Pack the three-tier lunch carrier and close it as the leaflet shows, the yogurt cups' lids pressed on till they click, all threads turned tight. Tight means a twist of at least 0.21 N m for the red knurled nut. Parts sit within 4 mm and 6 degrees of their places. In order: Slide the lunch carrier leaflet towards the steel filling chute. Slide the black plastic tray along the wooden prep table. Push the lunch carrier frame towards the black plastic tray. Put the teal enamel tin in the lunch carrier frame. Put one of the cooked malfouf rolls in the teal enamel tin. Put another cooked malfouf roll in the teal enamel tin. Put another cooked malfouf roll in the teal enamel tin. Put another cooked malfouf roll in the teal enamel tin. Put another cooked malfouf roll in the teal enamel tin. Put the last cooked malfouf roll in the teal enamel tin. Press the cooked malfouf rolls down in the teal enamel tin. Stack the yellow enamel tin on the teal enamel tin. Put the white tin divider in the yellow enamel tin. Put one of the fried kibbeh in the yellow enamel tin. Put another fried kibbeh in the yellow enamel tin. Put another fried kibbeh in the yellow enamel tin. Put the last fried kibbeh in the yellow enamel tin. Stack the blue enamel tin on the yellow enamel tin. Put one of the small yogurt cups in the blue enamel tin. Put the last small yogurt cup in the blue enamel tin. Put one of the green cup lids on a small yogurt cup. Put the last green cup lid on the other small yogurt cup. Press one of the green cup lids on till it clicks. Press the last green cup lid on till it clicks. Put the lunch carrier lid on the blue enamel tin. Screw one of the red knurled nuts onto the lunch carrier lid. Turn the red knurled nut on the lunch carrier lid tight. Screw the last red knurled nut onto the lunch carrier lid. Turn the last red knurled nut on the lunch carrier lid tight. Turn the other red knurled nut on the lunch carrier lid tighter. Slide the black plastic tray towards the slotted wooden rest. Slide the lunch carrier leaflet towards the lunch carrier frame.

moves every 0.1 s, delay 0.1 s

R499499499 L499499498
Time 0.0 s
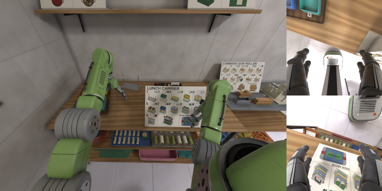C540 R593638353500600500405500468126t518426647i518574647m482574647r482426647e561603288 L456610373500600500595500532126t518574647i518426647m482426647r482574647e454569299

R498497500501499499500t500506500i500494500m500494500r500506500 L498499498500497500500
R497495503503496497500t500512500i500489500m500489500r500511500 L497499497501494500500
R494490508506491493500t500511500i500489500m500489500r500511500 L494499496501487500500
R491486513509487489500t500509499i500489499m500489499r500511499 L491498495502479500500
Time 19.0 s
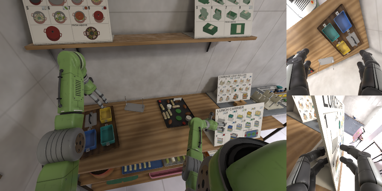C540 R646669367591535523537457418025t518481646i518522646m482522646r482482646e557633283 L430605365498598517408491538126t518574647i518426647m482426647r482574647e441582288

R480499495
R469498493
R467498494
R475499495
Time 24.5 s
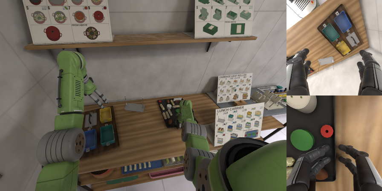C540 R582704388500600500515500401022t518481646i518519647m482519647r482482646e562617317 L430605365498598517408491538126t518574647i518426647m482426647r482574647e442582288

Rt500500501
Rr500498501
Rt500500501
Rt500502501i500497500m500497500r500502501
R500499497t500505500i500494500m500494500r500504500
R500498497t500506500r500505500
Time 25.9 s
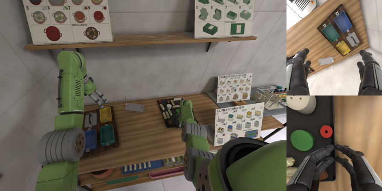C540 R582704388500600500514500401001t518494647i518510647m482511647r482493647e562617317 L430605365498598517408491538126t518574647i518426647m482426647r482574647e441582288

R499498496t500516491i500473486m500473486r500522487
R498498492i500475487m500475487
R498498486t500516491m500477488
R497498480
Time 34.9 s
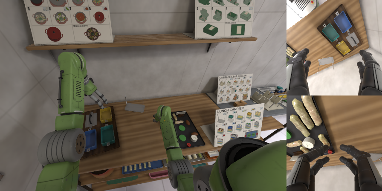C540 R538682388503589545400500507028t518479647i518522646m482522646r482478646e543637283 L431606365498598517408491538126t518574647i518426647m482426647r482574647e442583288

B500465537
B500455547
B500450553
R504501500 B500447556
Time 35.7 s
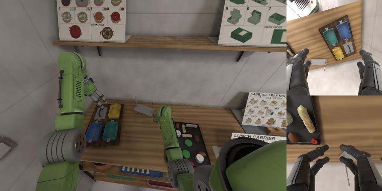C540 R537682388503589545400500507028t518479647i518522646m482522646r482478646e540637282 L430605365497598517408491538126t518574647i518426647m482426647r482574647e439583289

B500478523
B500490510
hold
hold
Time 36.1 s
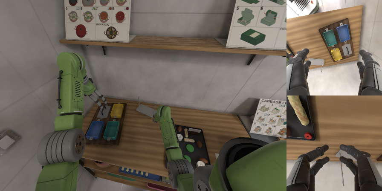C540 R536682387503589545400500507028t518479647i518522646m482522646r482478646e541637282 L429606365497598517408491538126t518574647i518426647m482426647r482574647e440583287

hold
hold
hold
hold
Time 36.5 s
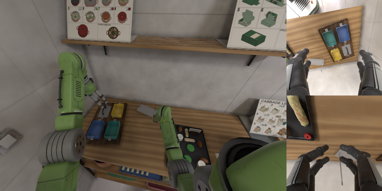C540 R538682388503589545400500507028t518479647i518522646m482522646r482478646e543637283 L431606365498598517408491538126t518574647i518426647m482426647r482574647e443583288

hold
hold
hold
hold
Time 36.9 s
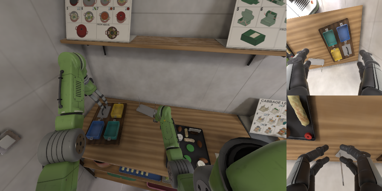C540 R537682388503589545400500507028t518479647i518522646m482522646r482478646e542637283 L430606365498598517408491538126t518574647i518426647m482426647r482574647e441583288

R498503504
R496509511
R493517521500499500500
R491524530
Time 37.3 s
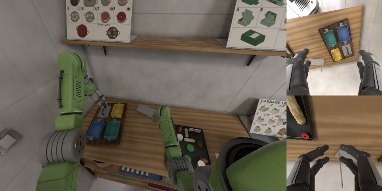C540 R536685392503589545400500507028t518479647i518522646m482522646r482478646e542637285 L430606365498598517408491538126t518574647i518426647m482426647r482574647e442583288

R489527534501499500500
R489525533501499500500
R492518524501499500500
R495510513501499500500
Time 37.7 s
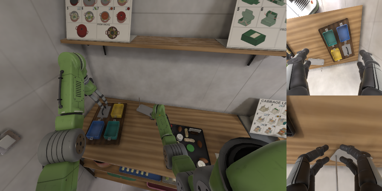C540 R532697406503589545400500505028t518479647i518522646m482522646r482478646e539632301 L430606365498598517408491538126t518574647i518426647m482426647r482574647e442583287

R498504504
hold
R500498499
hold
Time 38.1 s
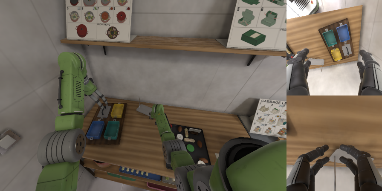C540 R531698408503589545400500505028t518479647i518522646m482522646r482478646e539632303 L430606365498598517408491538126t518574647i518426647m482426647r482574647e442583288

hold
hold
R500499503
R500499508
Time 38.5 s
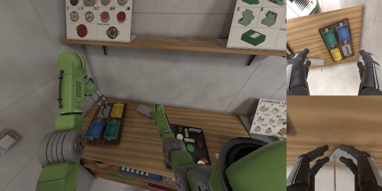C540 R531699409502589545400500505028t518479647i518522646m482522646r482478646e539631303 L430606365498598517408491538126t518574647i518426647m482426647r482574647e442583288

R500499516
R501500523
R501499525
R501498523
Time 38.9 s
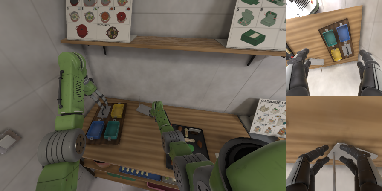C540 R532699419503589545400500505028t518479647i518522646m482522646r482478646e538624315 L430606365498598517408491538126t518574647i518426647m482426647r482574647e442583288

R501498517
R500497509
R500497502
hold
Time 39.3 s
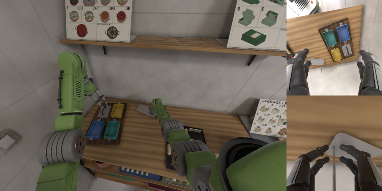C540 R532699424502589545400500505028t518479647i518522646m482522646r482478646e538617322 L431606365498598517408491538126t518574647i518426647m482426647r482574647e442583287

hold
hold
hold
hold
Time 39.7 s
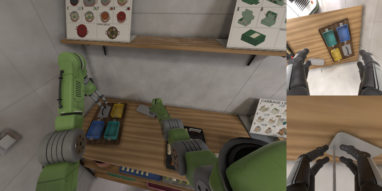C540 R532699424502589545400500505028t518479647i518522646m482522646r482478646e538616323 L430606365498598517408491538126t518574647i518426647m482426647r482574647e442583288

R499498497
R499498496
hold
hold
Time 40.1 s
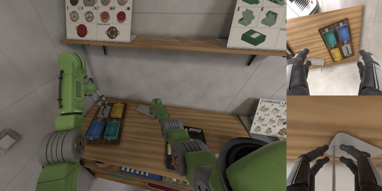C540 R532699424503589545400500505028t518479647i518522646m482522646r482478646e538617322 L430606365498598517408491538126t518574647i518426647m482426647r482574647e442583287

hold
hold
Rt500505500i500495500m500496500r500505500
hold
Rt500505500m500496500
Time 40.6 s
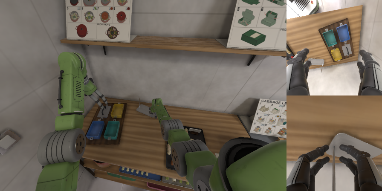C540 R532699424502589545400500505021t518482647i518519646m482520646r482481647e538617322 L430606365498598517408491538126t518574647i518426647m482426647r482574647e442583287

Rt500505500i500495500m500496500r500505500
Rt500505500i500495500m500496500r500505500
R500498497t500505500m500496500r500505500
Rt500505500i500495500m500496500r500505500
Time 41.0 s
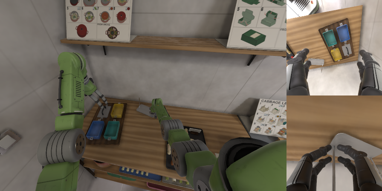C540 R532699424502589545400500505011t518487647i518515646m482516646r482486647e538617322 L430606365498598517408491538126t518574647i518426647m482426647r482574647e442583287

Rt500505500i500495500m500496500r500505500
Rt500505500i500495500m500496500r500505500
Rt500505500i500495500m500496500r500505500
Ri500495500m500496500r500505500
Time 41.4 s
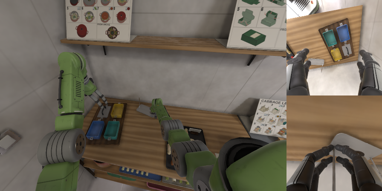C540 R532699424502589545400500505000t518493647i518509647m482512646r482491647e538617322 L430606365498598517408491538126t518574647i518426647m482426647r482574647e442583287

Ri500495500m500496500r500504500
R499498496m500496501
R499498492m500495500
R499499485500502500500t500504498i500494497m500496498r500505498
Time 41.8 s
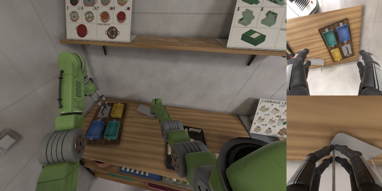C540 R532699423502589546400500505000t518494647i518507648m482508647r482494647e538617322 L430606365498598517408491538126t518574647i518426647m482426647r482574647e442583287

R498499478500505501500t500505498i500493497m500496497r500506497
R496499470500507500500t500506498i500492497m500496498r500508497
R495498464500509500500t500506498m500496498
R494499460500510500500i500493497m500496498r500504498
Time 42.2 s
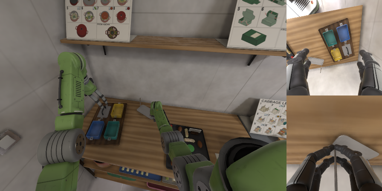C540 R530698411506589545401500514000t518495647i518507647m482508647r482498646e537629307 L431606365498599517408491538126t518574647i518426647m482426647r482574647e442583287

R494500460500510500500m500496498 L499499497
R493500461500511500500r500502498
R492500462499511500500t500503498i500495497m500497498r500500499
R490500462499511499500m500496498
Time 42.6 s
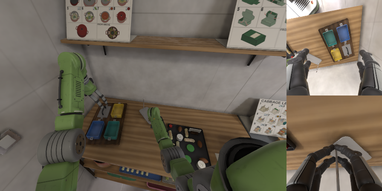C540 R528698398512589544404499528000t518495647i518507647m482510647r482497646e537635296 L430606365498599517408491538126t518574647i518426647m482426647r482574647e442583288

R490500462500512499500i500494497m500495497r500502498
R489500462500513500500t500503498r500503499
R487500463500513500500m500494497
R486500464499513500500
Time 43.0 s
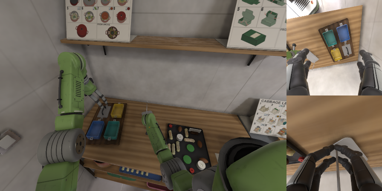C540 R523698382520589541411499545000t518494647i518507647m482511647r482497645e536639284 L430606365498599517408491538126t518574647i518426647m482426647r482574647e442583287

R484500465499514500500m500493498
R482500465500515500500
R481500466500515500500
R479499468499516500500
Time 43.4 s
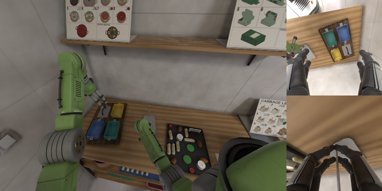C540 R515699366529589535424499565000t518494647i518507647m482511647r482497645e534641275 L430606365498599517408491538126t518574647i518426647m482426647r482574647e442583288

R477499471499516500500t500503498i500495498r500503499
R477500475499515500500m500493497
R480500480499513499500
R484499486500510500500
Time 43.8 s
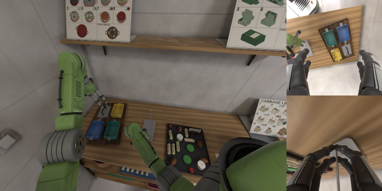C540 R506699355537589527440500580000t518494646i518507647m482510647r482497646e530640276 L430606365498598517408491538126t518574647i518426647m482426647r482574647e442583288

R489499490500506500500
R493499494
hold
hold
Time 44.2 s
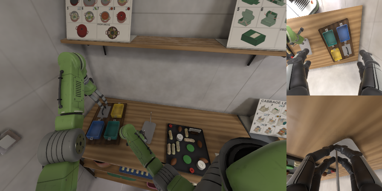C540 R503699353538589525445500584000t518494646i518507647m482510647r482497646e528640276 L430606365498598517408491538126t518574647i518426647m482426647r482574647e442583288

Rt500503499
R500499500500500500500
hold
Rt500503498i500496498
Rt500501498i500498498m500495497r500501499 L499502496500499500500t500495500i500505500m500505500r500495500
Rt500494500i500505500m500501499r500494501 L498507493499498499500
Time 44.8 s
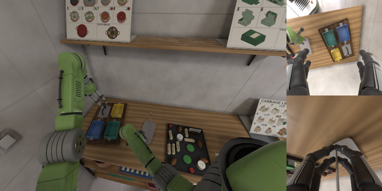C540 R503699353538589525446500584000t518494646i518507647m482510647r482497646e528640277 L430606365498598517408491538126t518574647i518426647m482426647r482574647e442583288

Rt500487501i500513501m500507500r500486501 L495516489498495498500t500495500i500505500m500505500r500495500e498508492
Rt500485501i500515501m500509500r500484501 L492527483497491498500t500497500i500504500m500504500r500496500e497511485
Rt500490500i500511500m500509500e499498502 L489536477497489498500t500497500i500504500m500504500r500496500e497516480
Rt500496500i500505500m500505500r500494500e499501502 L487543473496487497500t500497500e496519477
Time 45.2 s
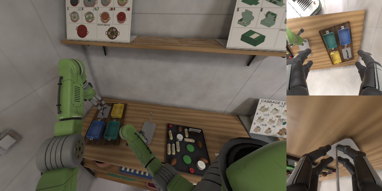C540 R503699353538589525445500584017t518483647i518516647m482515647r482487646e528640277 L428614361498599514405494531120t518568647i518432647m482432647r482568647e441587284

Rt500501500i500501500m500502500 L487546472495486497500t500491502i500515503m500515503r500485503e495522479
Rt500501500e499498502 L487545473495485497500t500500499i500500499m500500499r500500499e496527482
Rt500501500i500499500m500499500 L488546473495485497500t500494502i500512502m500512502r500488502e496528484
L488546473495486498500t500504499i500493498m500493498r500507498
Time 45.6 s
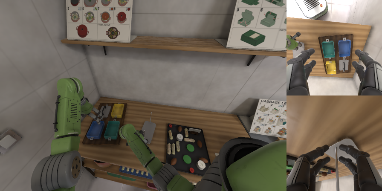C540 R503699353538589525445500584025t518480647i518521647m482520647r482481647e528640277 L423633350500600508401500510104t518561648i518442648m482442648r482558648e440597274

R498498497t500501500 L487547473494486498500
R493495495 L487546473494486498500
R486491490t500501500i500499500 L487547472494486499500
R478484484 L487546472495486499500
